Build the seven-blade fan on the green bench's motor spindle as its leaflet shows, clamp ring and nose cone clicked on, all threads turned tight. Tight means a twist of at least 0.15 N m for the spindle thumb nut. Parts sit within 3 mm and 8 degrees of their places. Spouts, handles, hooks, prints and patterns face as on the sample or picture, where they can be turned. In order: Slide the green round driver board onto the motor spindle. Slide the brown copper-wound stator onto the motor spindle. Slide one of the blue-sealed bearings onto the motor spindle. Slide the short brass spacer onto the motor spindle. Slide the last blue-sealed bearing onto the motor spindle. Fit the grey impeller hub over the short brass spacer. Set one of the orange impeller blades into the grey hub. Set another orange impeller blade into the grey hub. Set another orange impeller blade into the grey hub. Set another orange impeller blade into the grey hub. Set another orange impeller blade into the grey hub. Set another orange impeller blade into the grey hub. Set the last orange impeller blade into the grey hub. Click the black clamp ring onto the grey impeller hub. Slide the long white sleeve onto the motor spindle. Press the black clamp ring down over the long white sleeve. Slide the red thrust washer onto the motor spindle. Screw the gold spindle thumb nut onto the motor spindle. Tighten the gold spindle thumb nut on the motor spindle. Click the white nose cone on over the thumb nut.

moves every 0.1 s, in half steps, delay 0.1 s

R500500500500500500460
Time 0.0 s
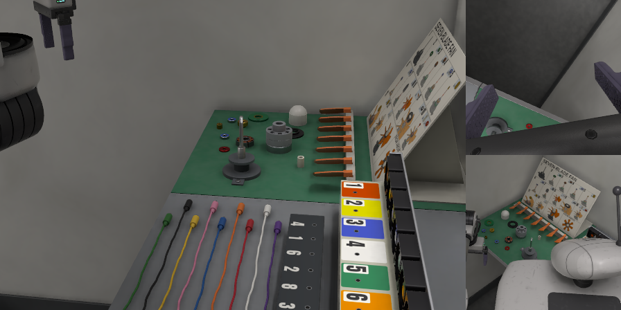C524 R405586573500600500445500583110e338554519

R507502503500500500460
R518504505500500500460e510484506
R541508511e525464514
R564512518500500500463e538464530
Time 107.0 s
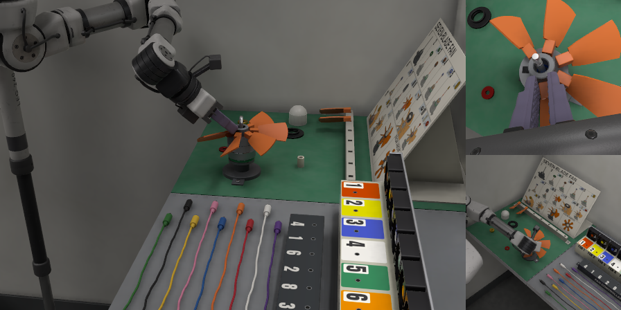C524 R497625558563571532544500410011e454569628

R500500500500494500503
R500498500
R500488500e497484503
R502474501e493462502
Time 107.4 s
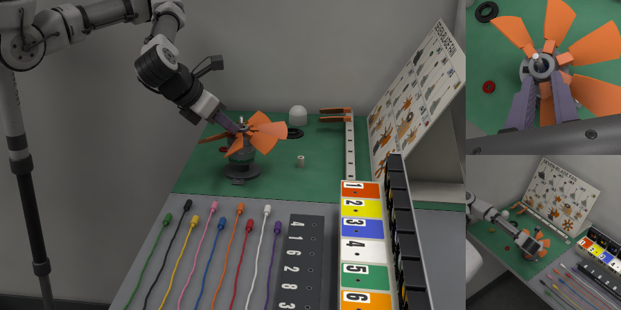C524 R497624558561571534548501412014e455566626

R510448506501502498500e483440506
R522430515501506498509e469440518
R545436534501512498500e454458540
R565456553501518498500
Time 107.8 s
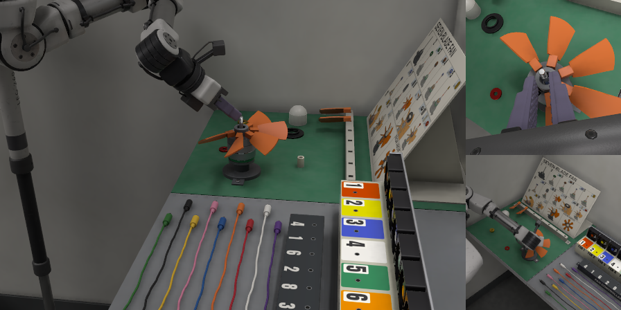C524 R500613560563570533546500411016e449555630

R580486565501520498500
R584512567501522498500
R584528565501522496500
R584532565501524496500
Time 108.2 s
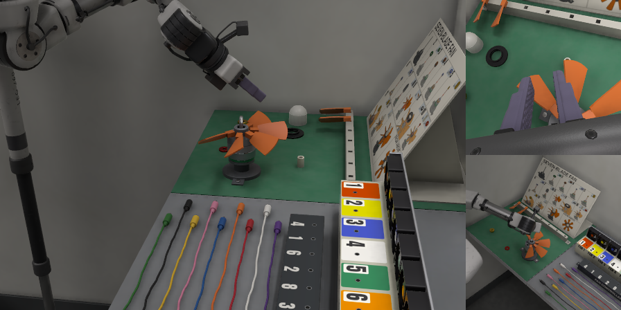C524 R516612572568570524533500405023e440558641

R584532565500524496500
R584534567500524496500e472532528
R584534565500522496500e479528522
R584534565500522496500
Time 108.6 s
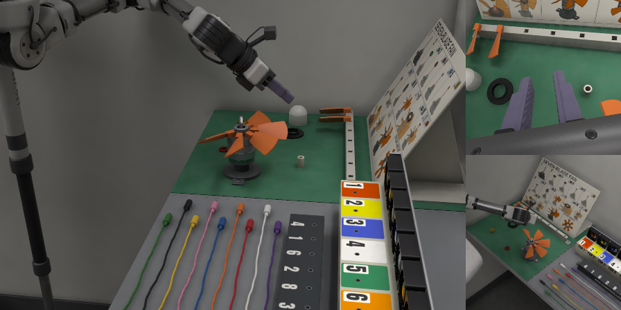C524 R533618585573568513517500401023e434564647

R584534565500522496500
R584534567501524496500
R584536565501524498500
R585534563499522497500
